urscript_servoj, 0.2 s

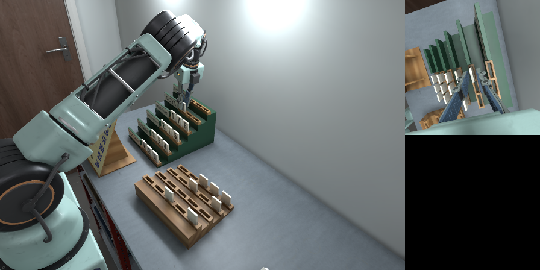R joints -8 62 46 59 -32 65 -46, 597 369 1025, -1 21 -98, 100 1 -1, 22. Torso joints 450. Base. Camera 84 -370 1511, 52 62 -58, 78 -62 5
servoj([-0.1422, 1.0833, 0.7993, 1.0215, -0.5551, 1.1402, -0.8059])
rq_move(214)
set_torso([0.450])
set_base([0.000, 0.000, 0.0000])

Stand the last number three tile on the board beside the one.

servoj([-0.1419, 1.0780, 0.8008, 1.0195, -0.5523, 1.1463, -0.8064])
